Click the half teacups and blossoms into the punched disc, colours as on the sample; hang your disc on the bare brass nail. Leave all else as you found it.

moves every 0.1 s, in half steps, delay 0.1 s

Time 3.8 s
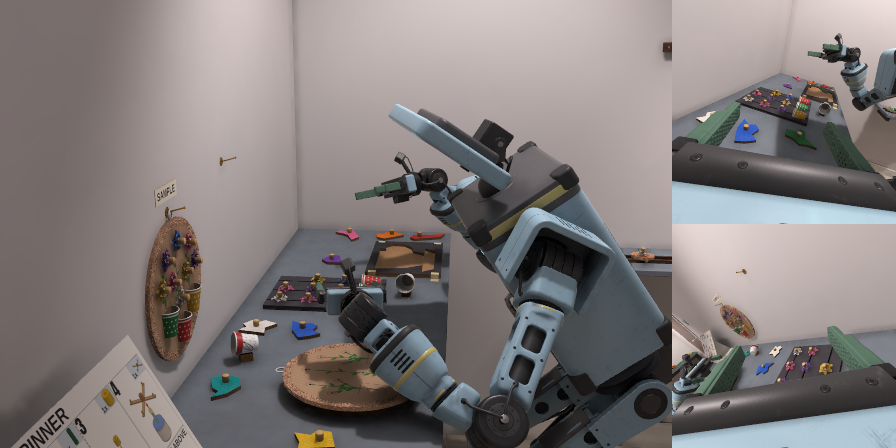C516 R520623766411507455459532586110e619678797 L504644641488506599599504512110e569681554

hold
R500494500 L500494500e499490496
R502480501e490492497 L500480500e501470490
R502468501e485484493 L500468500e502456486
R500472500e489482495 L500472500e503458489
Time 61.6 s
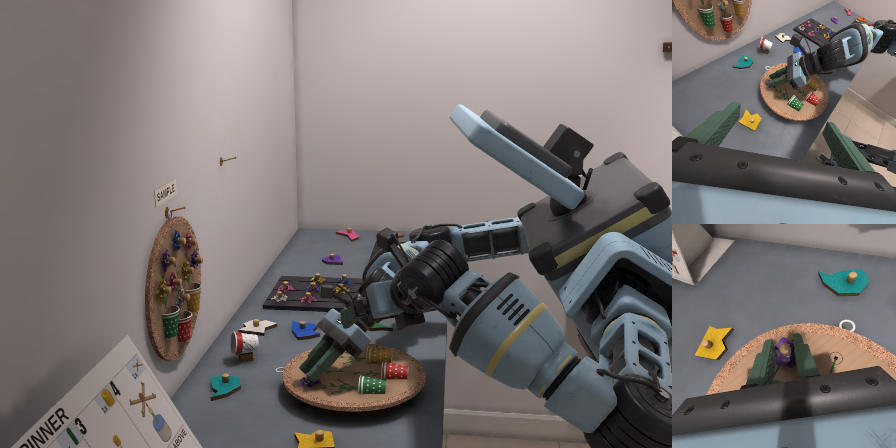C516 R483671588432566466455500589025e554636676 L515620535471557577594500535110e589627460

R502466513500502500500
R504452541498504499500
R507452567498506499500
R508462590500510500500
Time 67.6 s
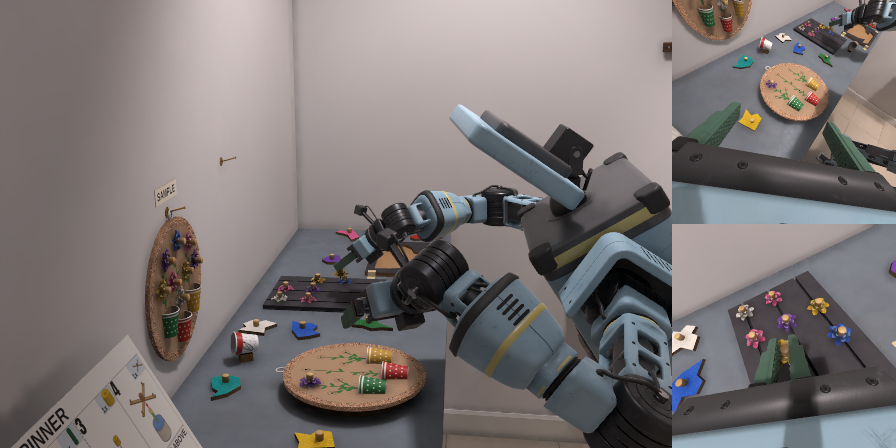C516 R500661724430564532541499591013e606628741 L515620535471557577594500535110e589627460

R494492388500480500500e458504481
R492496387500478500500e454504478
R492500387500478500500e453504475
R493500383500476500500e452504473
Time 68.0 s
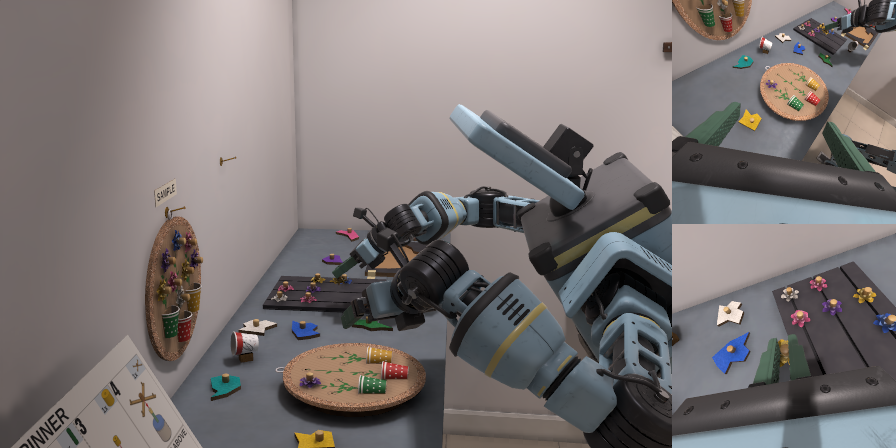C516 R498659700426564521527499596013e598628738 L515620535471557577594500535110e589627460

R495500386500476500500e452506471
R495500386500474500500e448506464
R495500386500474500500e449506462
R495500386498474499500e448502457
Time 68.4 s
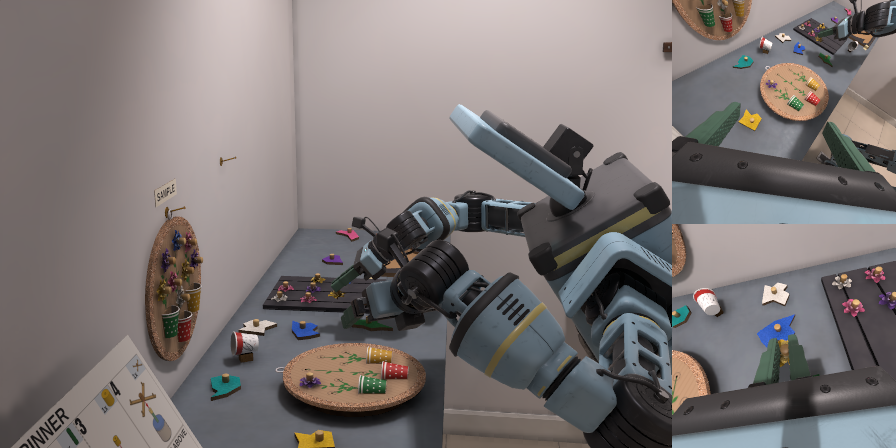C516 R497659675424564507509499600013e587629731 L515620535471557577594500535110e589627460

R495500384498474499500
R495500384500474500500
R497500386500474500500
R497500386500474500500e452500444
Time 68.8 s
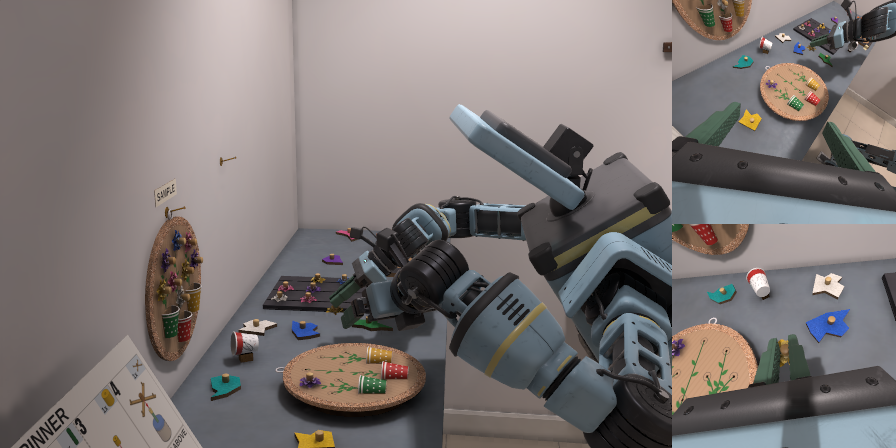C516 R496659649424565492489499599013e575630720 L515620535471557577594500535110e589627460

R495500386500474500500e453496440
R497498386500474500500e456498437
R499500387500476500500e459500433
R497500386498478501500e462502426
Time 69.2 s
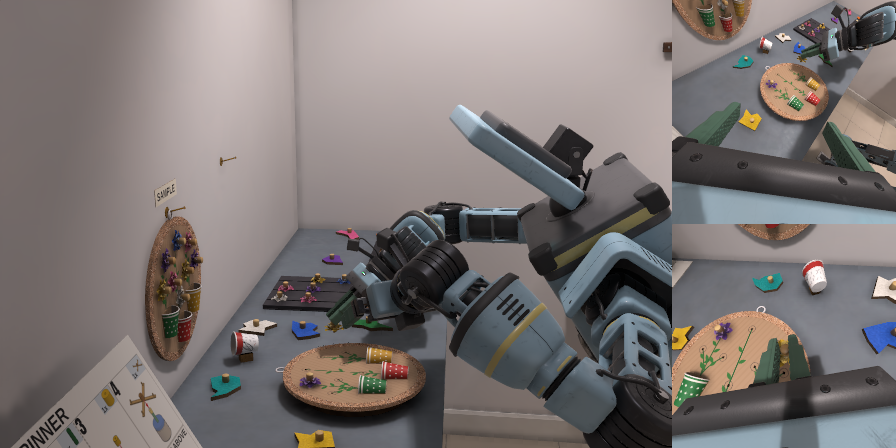C516 R495659624427565478470499595013e565630707 L515620535471557577594500535110e589627460

R496500388498480501500e466500425
R499502387500480500500e468500419
R498508389500482500500e472500419
R498516397500486500500
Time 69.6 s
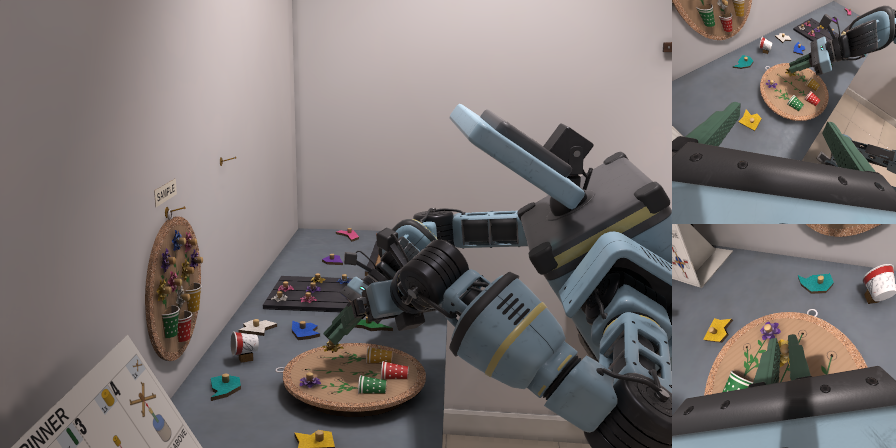C516 R494659599431565466456499590013e557630690 L515620535471557577594500535110e589627460

R498524410500490500500
R499532439
R499530468
R499520489
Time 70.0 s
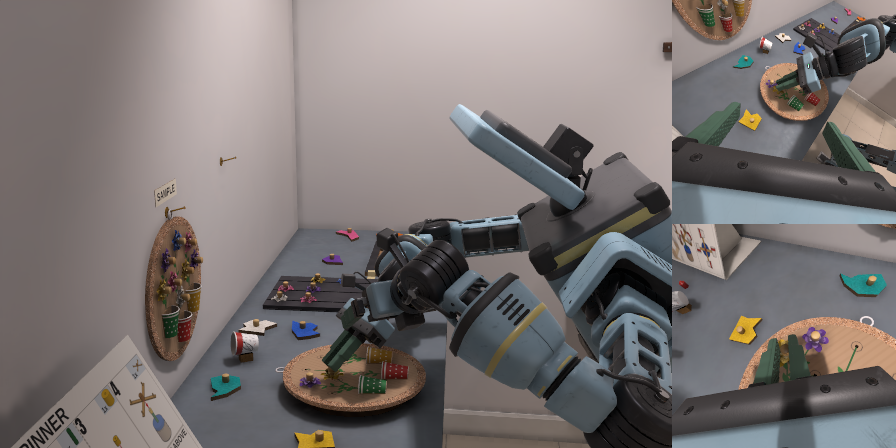C516 R494664580434565461449499586013e554633674 L515620535471557577594500535110e589627460

hold
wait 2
R500500500
hold
R500508500
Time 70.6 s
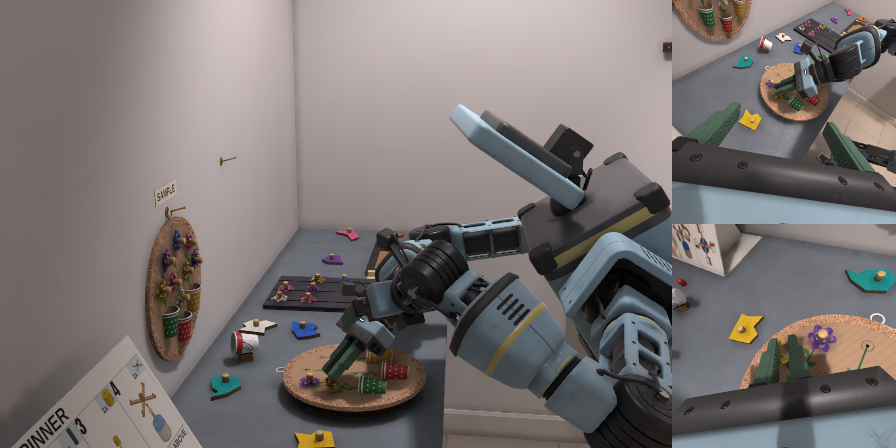C516 R494667579434565461449499586013e554634673 L515620535471557577594500535110e589627460

R500518500
R499518502
R500514500
R500512500
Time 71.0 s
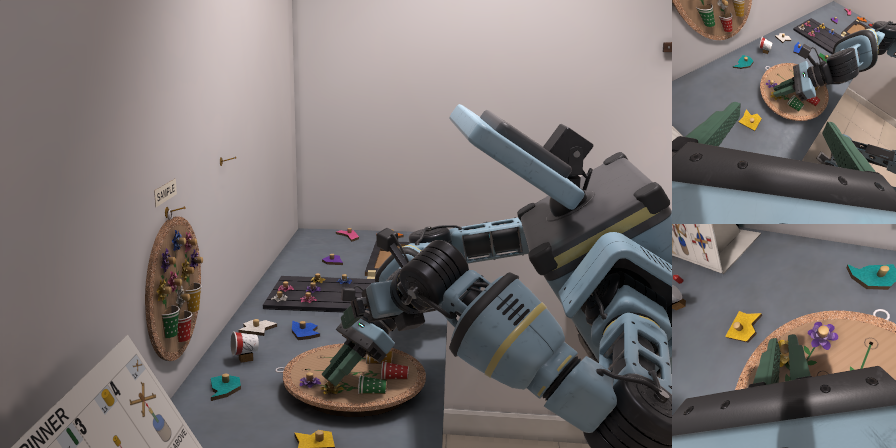C516 R494670579434565461449499586013e554636673 L515620535471557577594500535110e589627460

R500514500
R500514500
R500514500
R500516500
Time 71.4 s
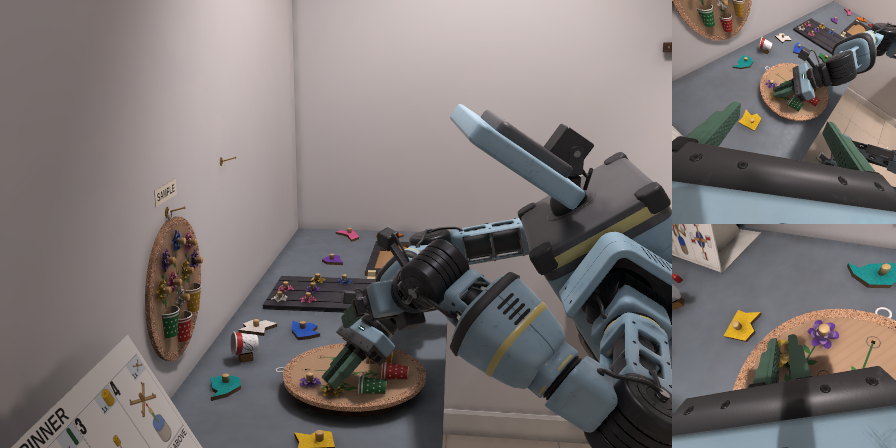C516 R494671579434564461449499586013e554637673 L516620535471557577594500535110e589627460

R500514500501500498500
R500514500
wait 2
R500508500
R500504500
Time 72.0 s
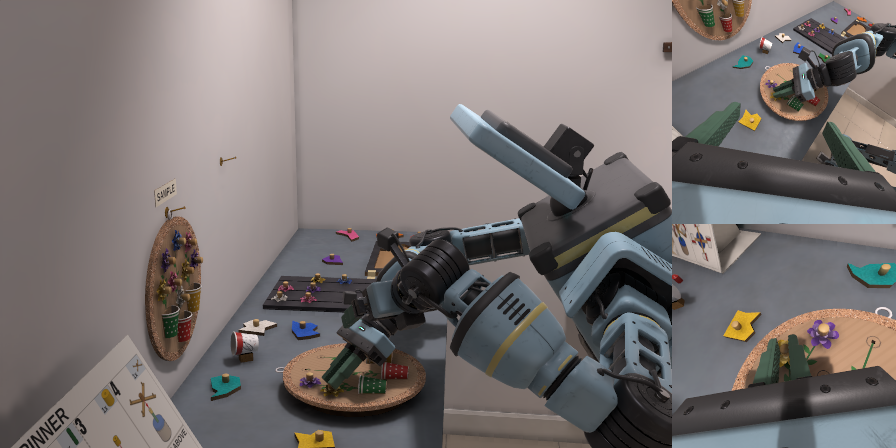C516 R494671579433563461449499586013e554638673 L516620535471557577594500535110e589627460

hold
R500502500501500498511
hold
hold
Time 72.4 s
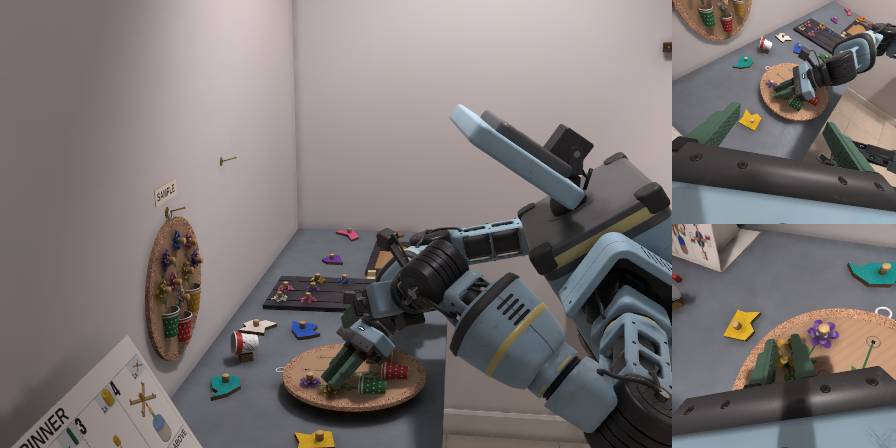C516 R494671579434564461449499586024e554638673 L516620535471557577594500535110e589627460

hold
R500502500500500500497
hold
hold
hold
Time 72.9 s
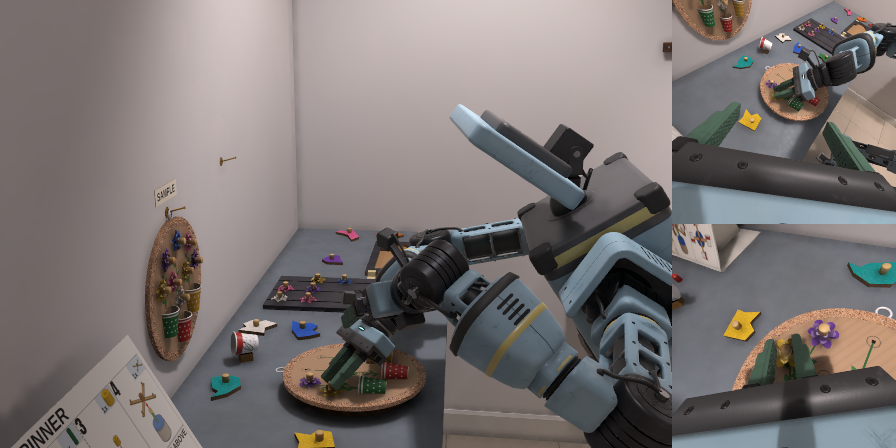C516 R494671579434564461449499586021e554638673 L516620535471557577594500535110e589627460

R500500500
R499484504
R498466514
R494452542500502500503
R491450572500506500500
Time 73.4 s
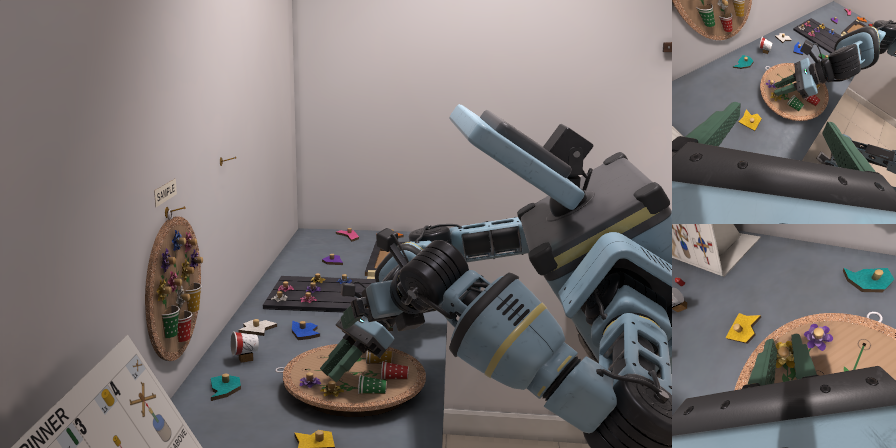C516 R494666581434564461449500586021e554636674 L515620535471557577594500535110e589627460

R488462595500512500500e512476571
R487478605500516500500e519482577
R486490609500518500500e524494574
R486496609500520500500e529502571
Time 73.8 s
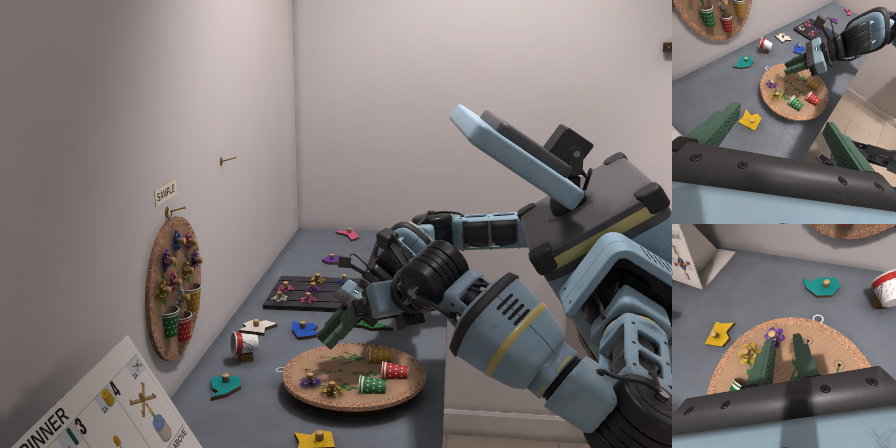C516 R491659602430564468457499590024e557631689 L515620535471557577594500535110e589627460

R487500611500522500500e530498567
R487502611500522500503
R487502611501522502500
R487500613501524502500
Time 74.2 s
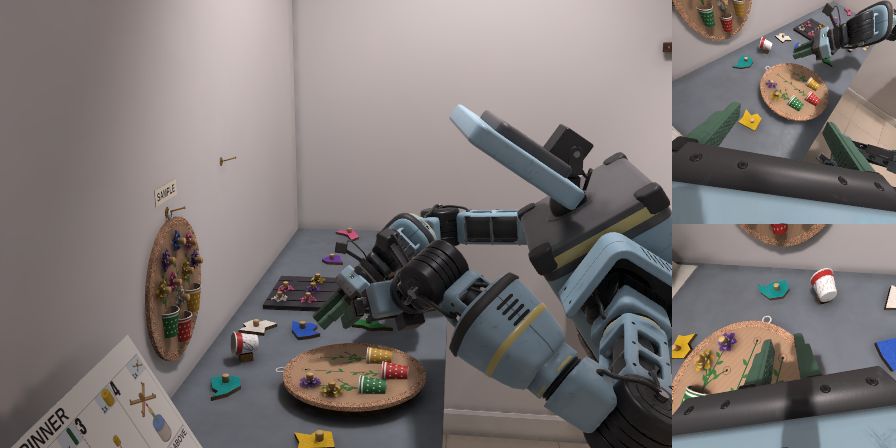C516 R488659626426564479472500596027e563631704 L515620535471557577594500535110e589627460

R487500611500524500500e536496553
R487500613500524500500e536490548
R487500611500524500500
R487500611500524500500
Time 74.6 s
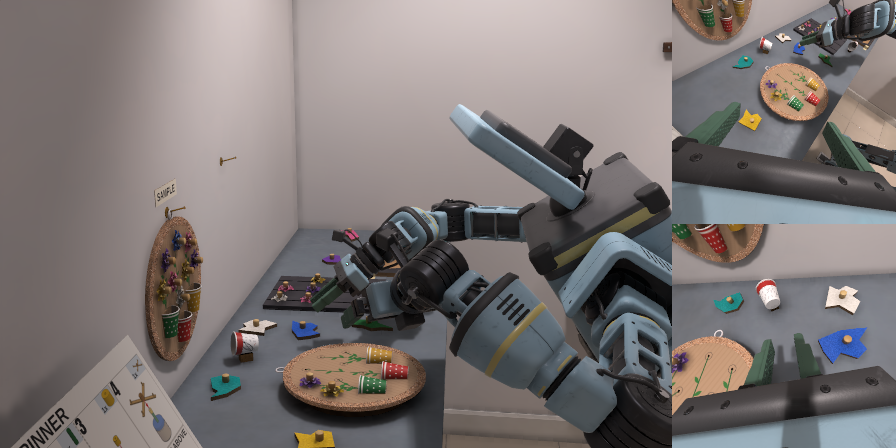C516 R486659651423563493490499600027e571631716 L515620535471557577594500535110e589627460

R487500611499524502500
R489500612499524502500e537498536
R489500612500524500500e533492531
R489500612502522501500e528492525
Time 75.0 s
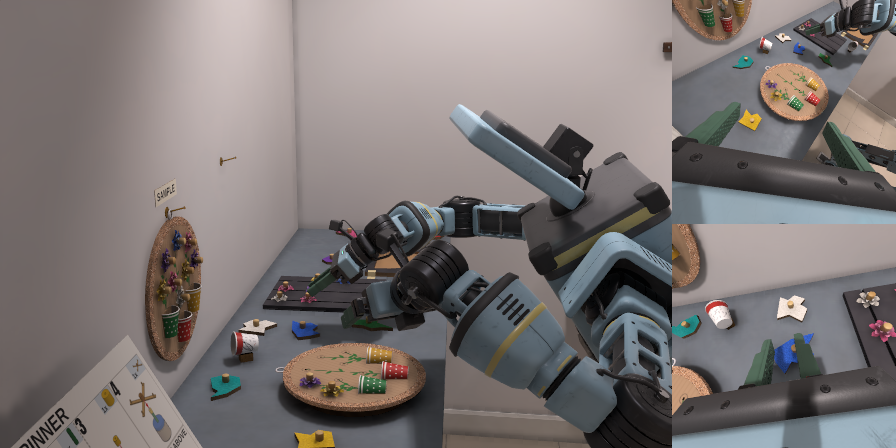C516 R483659676422563507508500600027e580631725 L515620535471557577594500535110e589627460

R489502612502522501500e532496526
R490506610500520500500e530498524
R489512607499518502500e524502518
R489524605499518502500e523506515
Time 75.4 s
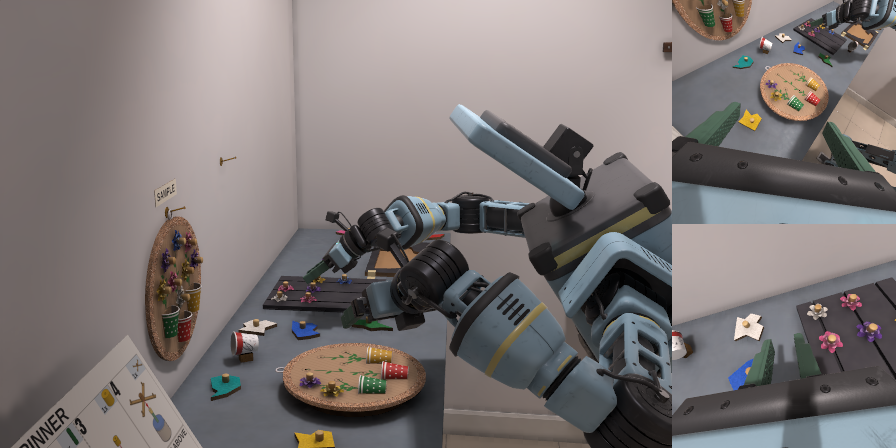C516 R481660700424562519524500597027e586630730 L515620535471557577594500535110e589627460

R492542588500514500500
R494556567500508500500
R497554539500504500500
R500542513
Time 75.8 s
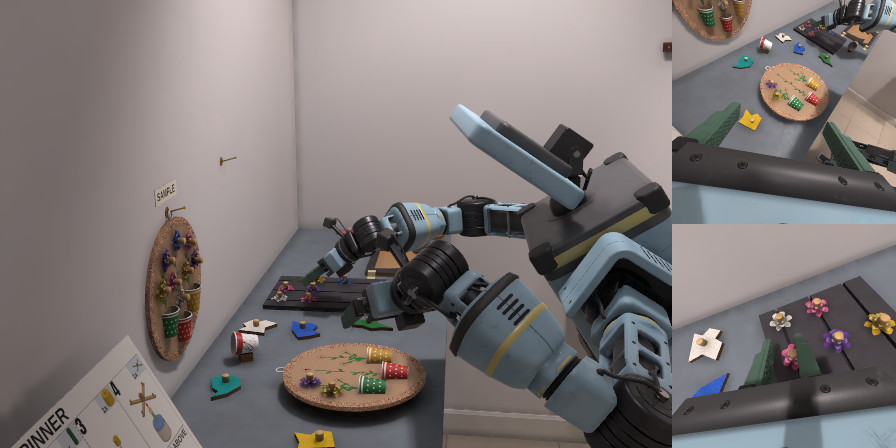C516 R479669718426562525532500595027e590632733 L515620535471557577594500535110e589627460

R501522498
hold
hold
R500500500
R500502500500500500493
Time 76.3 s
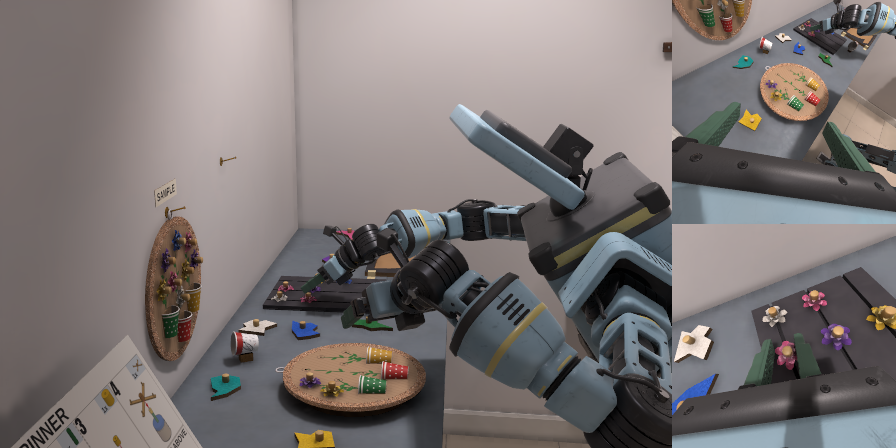C516 R479673718426562525533500595027e591635733 L515620535471557577594500535110e589627460

R499508502
R499514502502500501500
R500514500
R500512500
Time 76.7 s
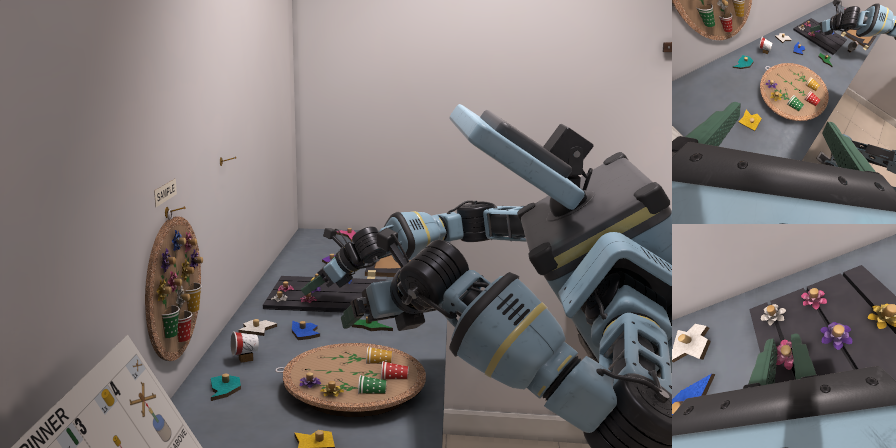C516 R479676718426562526533499595020e591636732 L515620535471557577594500535110e589627460

R500506500
hold
hold
R500500500500500500492
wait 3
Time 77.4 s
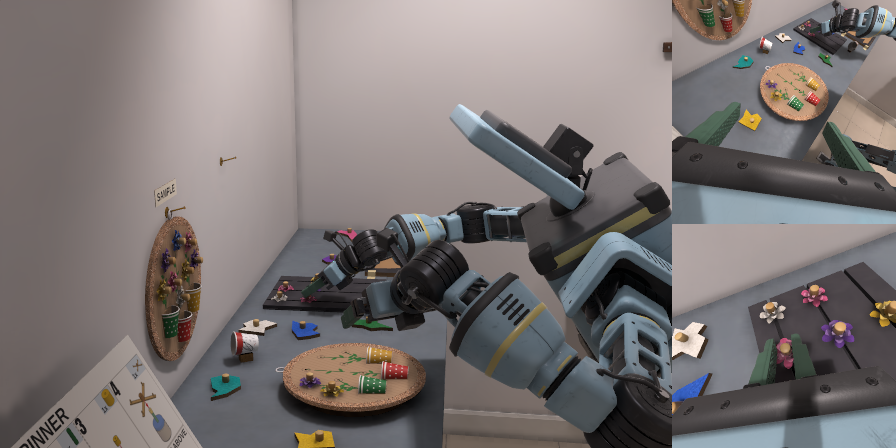C516 R479677718426562526533499595020e591636732 L515620535471557577594500535110e589627460

hold
hold
hold
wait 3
R500482500
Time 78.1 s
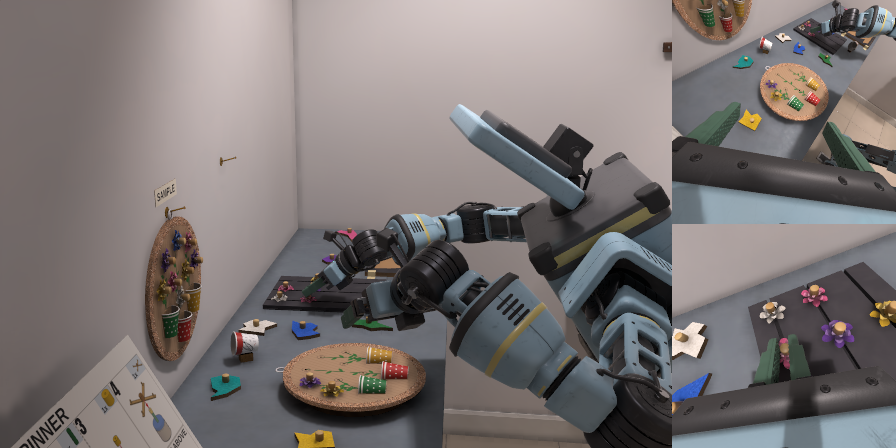C516 R479677718426562526533499595013e591636732 L515620535471557577594500535110e589627460

R501460496
R502438480500498500500
R505428456500494500500e495466503
R508440425500488500500
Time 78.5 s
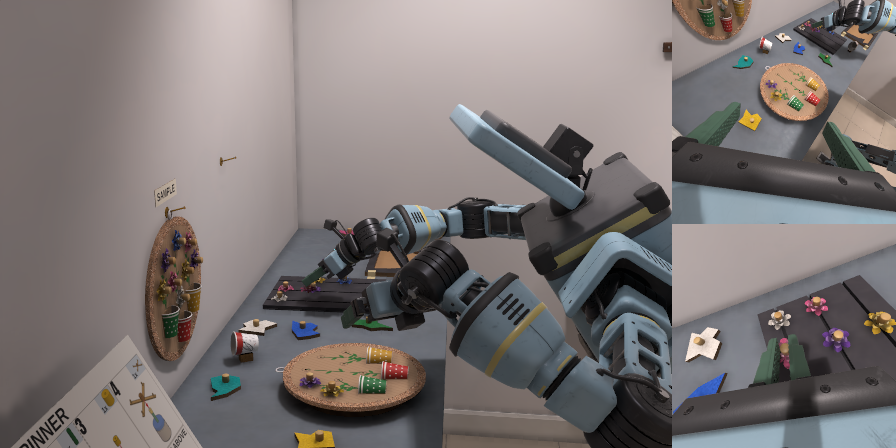C516 R479667715425562525531500595013e591634733 L515620535471557577594500535110e589627460

R512464405500484500500
R513480393500480500500
R514490391500480500500
R514498389500478500500e473498479
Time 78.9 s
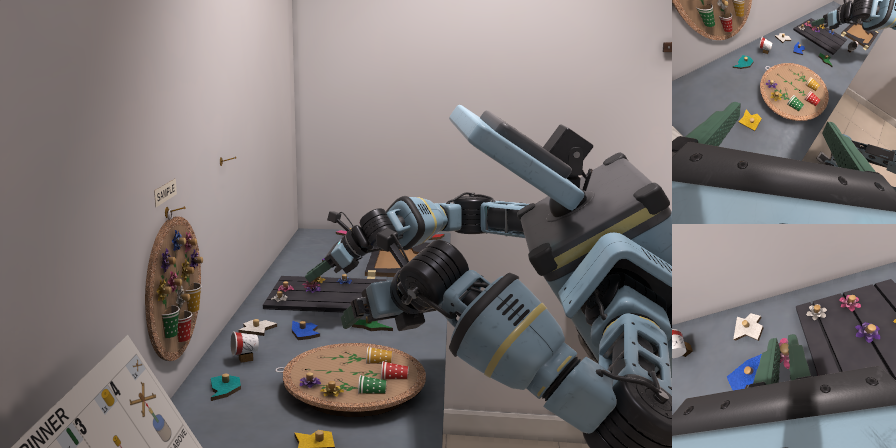C516 R482659694423561515519499598013e587630731 L515620535471557577594500535110e589627460

R514500389500478500500e473496479
R515500388498476499500
R516502390499476498500
R516500390500474500500
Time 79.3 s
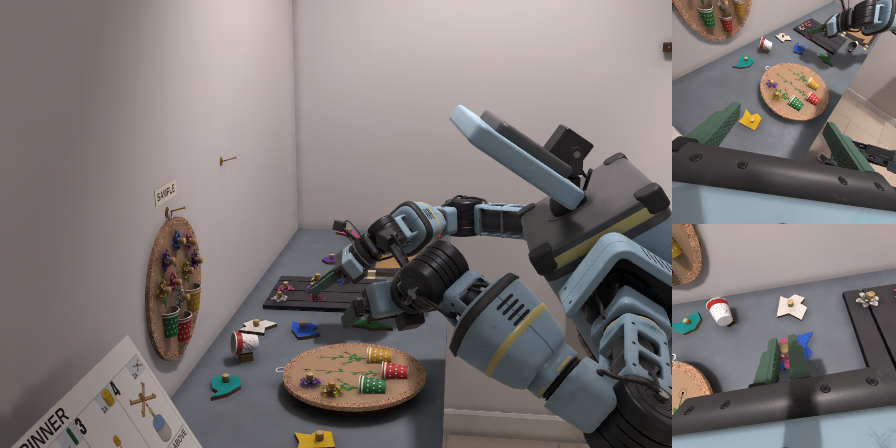C516 R485659670421562502502500600013e581631726 L515620535471557577594500535110e589627460

R515500388500474500500e465500464
R515500388500476500500e462498459
R517498388500476500500e463500457
R518500391500476500500e462502453
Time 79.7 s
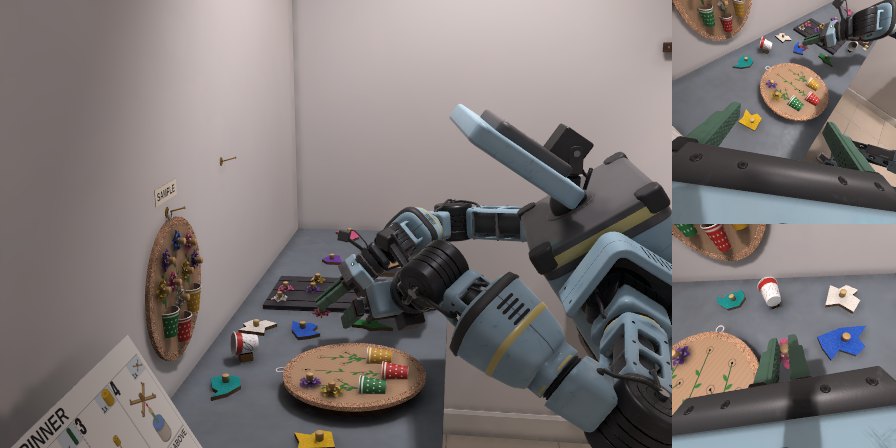C516 R489659645422562487483499599013e573631718 L515620535471557577594500535110e589627460

R516500392500476500500e463502449
R516500390500478500500e462502445
R516500390500480500500e463504441
R518504391500480500500e465506435
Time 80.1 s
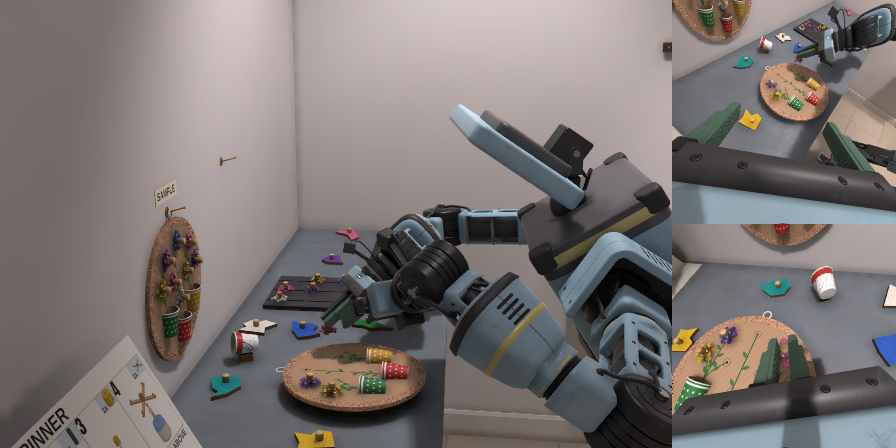C516 R493659621426562475467499594013e565632707 L515620535471557577594500535110e589627460

R518508391500482500500e468506432
R515518400500486500500e473510431
R513526414498490499500e479516437
R509532442
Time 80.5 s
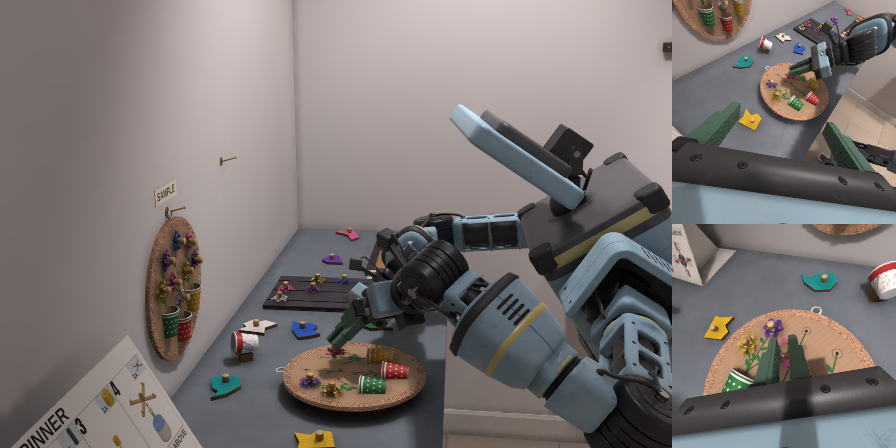C516 R496662598430562466456499590013e558633692 L515620535471557577594500535110e589627460

R505530470
R503518490
R501506498
hold
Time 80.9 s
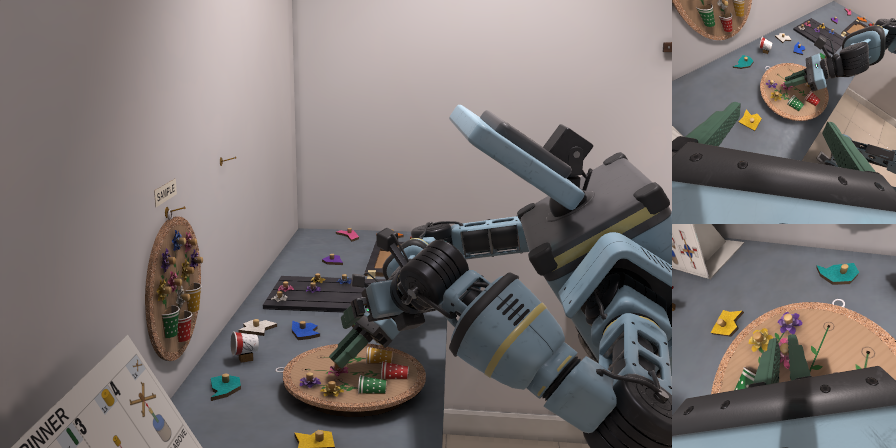C516 R497667592430562465455499589013e557637686 L515620535471557577594500535110e589627460

hold
hold
R501506502
R501514502
R501516502
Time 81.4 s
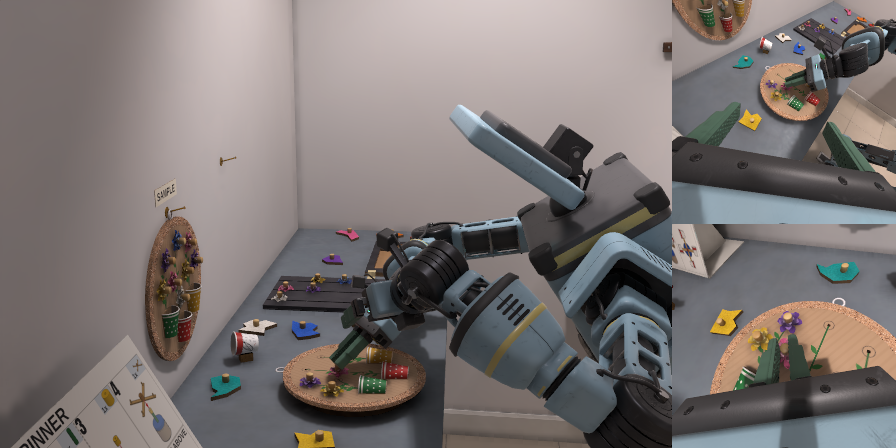C516 R497668593430562465455500589013e557637686 L515620535471557577594500535110e589627460

R499514502
R500514500
R500514500
R500514500
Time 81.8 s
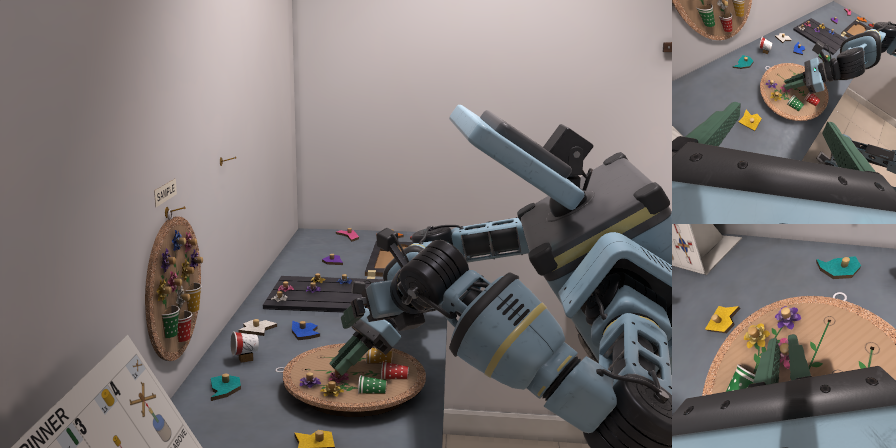C516 R497671593430562465455499589013e557639686 L515620535471557577594500535110e589627460

R500516500
hold
hold
R500516500
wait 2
R500510500
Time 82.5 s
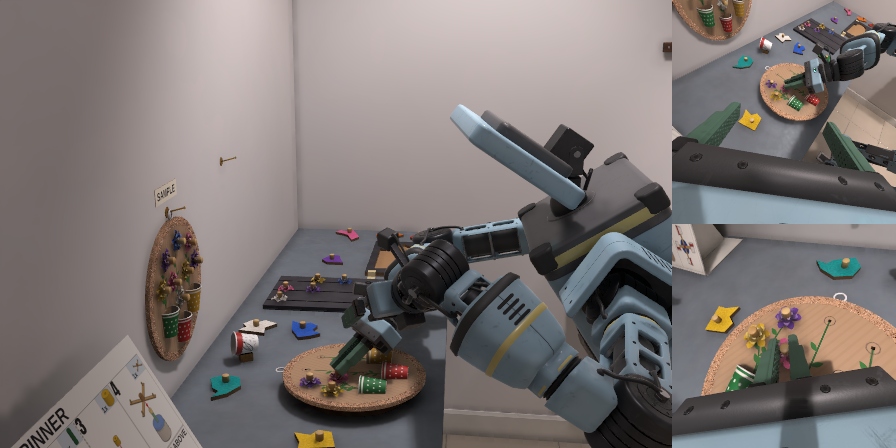C516 R497671593429561464455499589013e558640686 L516620535471557577594500535110e589627460

R500506500
R500504500
R500504500501500498511
hold
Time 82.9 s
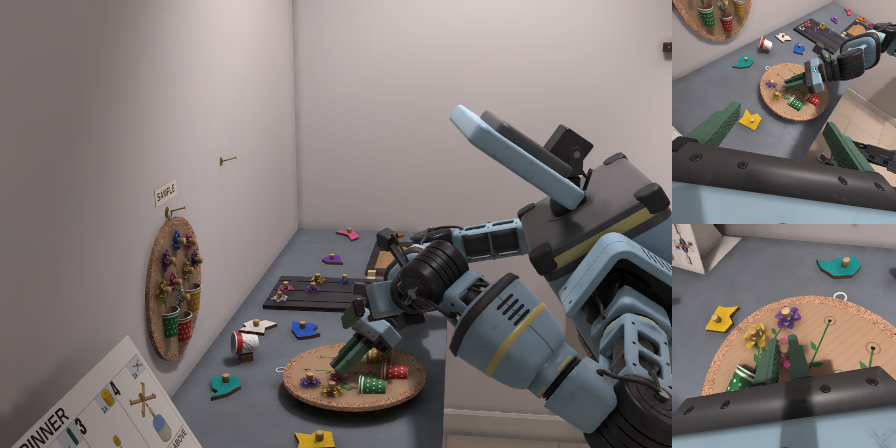C516 R497671593430562464455499589013e557640686 L515620535471557577594500535110e589627460

hold
hold
R500502500500500500497
hold
hold
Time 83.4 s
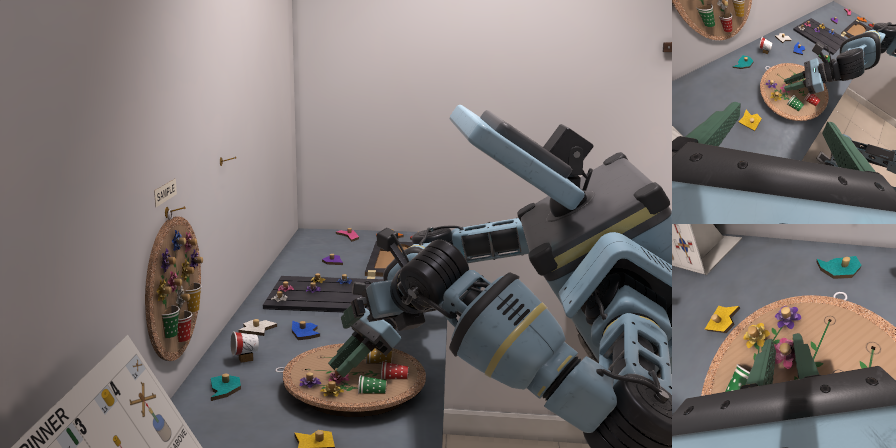C516 R497671593430561464455499589024e557640686 L515620535471557577594500535110e589627460

hold
R499500502
R501486504
R500468513
R501454540502502501503
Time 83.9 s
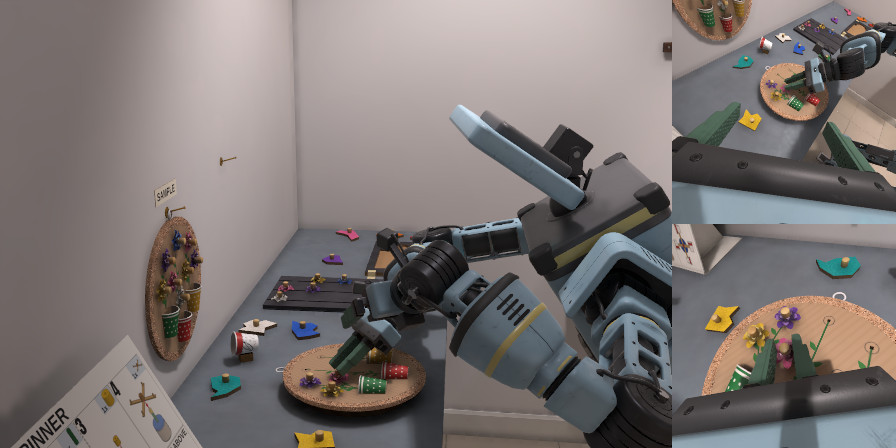C516 R497670593430562464455500589021e557640686 L515620535471557577594500535110e589627460

R500450569500506500500e513466554
R502462590501512498500e523472570
R502476603501516498500e531484572
R501490607500518500500e537496572
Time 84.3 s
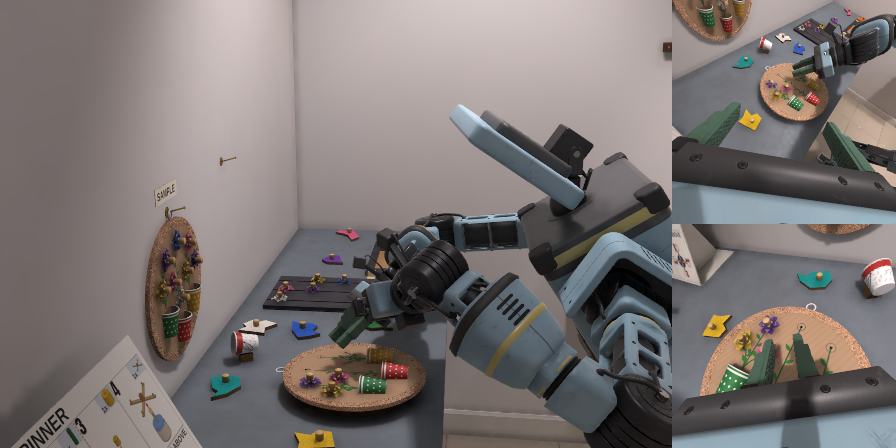C516 R498661607428562468459499591024e560634697 L515620535471557577594500535110e589627460

R501496609500520500500e541496571
R503500609500520500500e543496565
R503500609500522500503e546496562
R501500607501522498500e546496556
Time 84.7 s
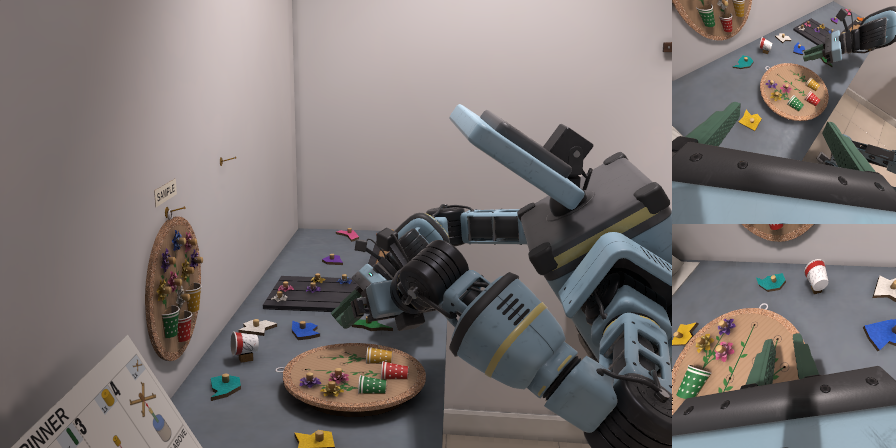C516 R498659630424562479472499596024e569633713 L515620535471557577594500535110e589627460

R501500609501524498500e548496554
R503502609500524500500e551498551
R503502609500526500500e551496547
R503500609500526500500e550494542
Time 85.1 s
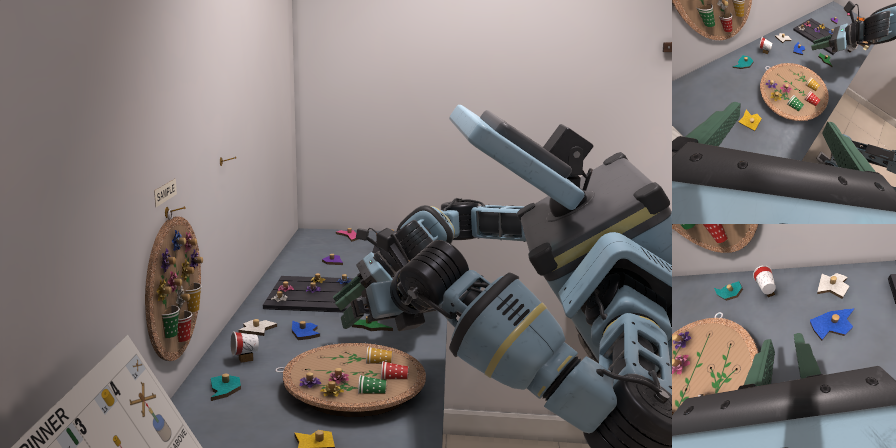C516 R499659654422562492490500599027e580632725 L515620535471557577594499535110e589627460

R505500610500526500500e552494541
R505500608501524498500e548494533
R505500610501526498500e547492531
R504500612500526500500e546494526
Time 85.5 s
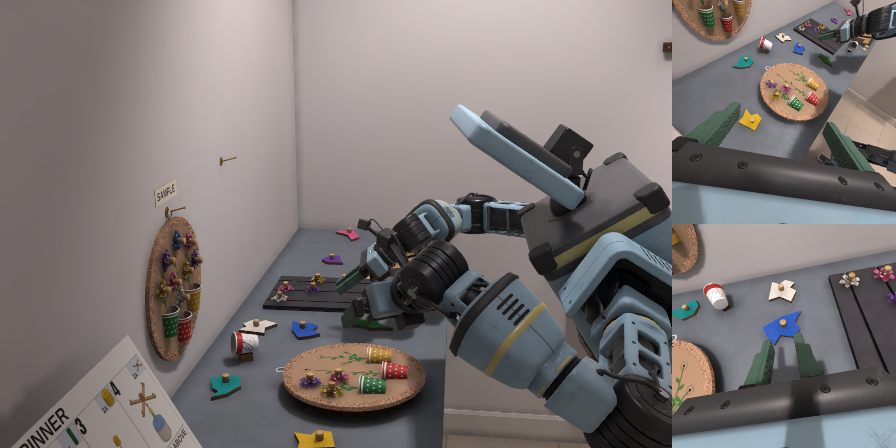C516 R500659678422563507509500600027e591631734 L515620535471557577594500535110e589627460

R505500610500526500500e545494524
R505502608500524500500e542492521
R505502608500524500500e537490517
R505500608501524498500
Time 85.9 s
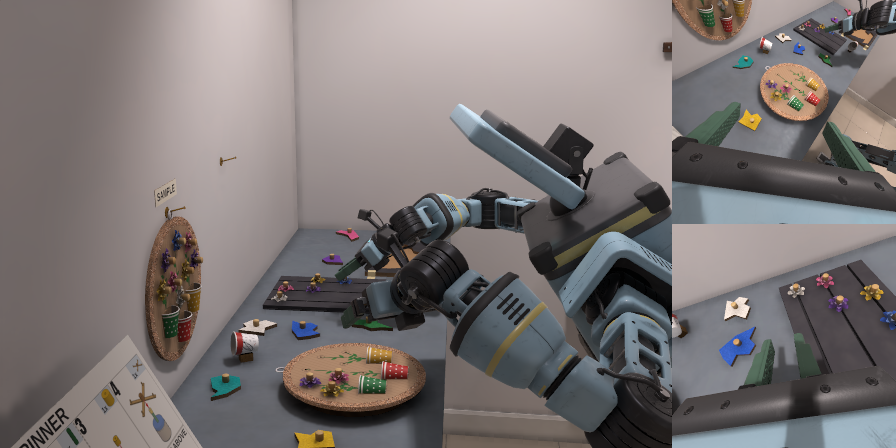C516 R501659702425563521528500596027e601629739 L515620535471557577594500535110e589627460

R505500610501522498500
R505502608500520500500
R505504608502520501500
R508514607502518501500
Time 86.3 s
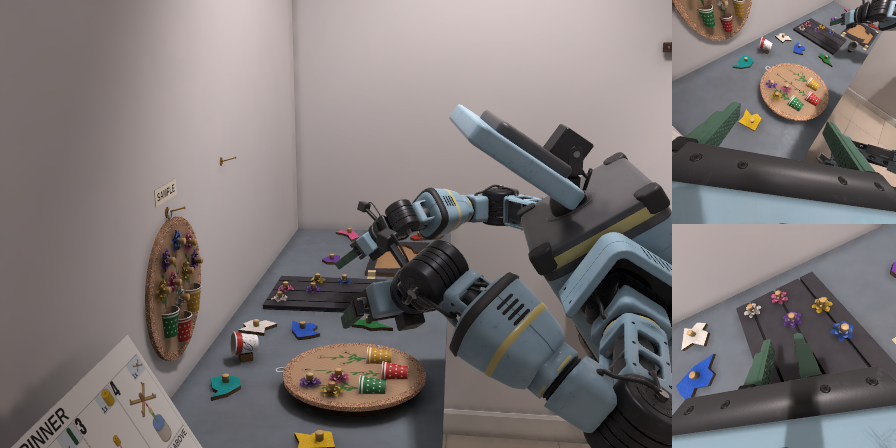C516 R502659726430563533543500590027e609628742 L515620535471557577594500535110e589627460

R505524600500516500500
R506540585500514500500e511500503
R503552566500510500500e506504502
R501550538
